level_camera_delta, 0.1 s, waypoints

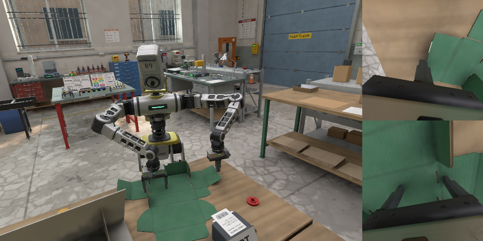R -170 706 928, 0 100 0, -98 0 -21, 100. L 173 680 1035, 2 100 0, -98 2 -22, 0. Base. Camera 1541, -2 34 94, 100 5 0

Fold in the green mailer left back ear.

R500512500500500500500 L480480495500501502501 B500500500
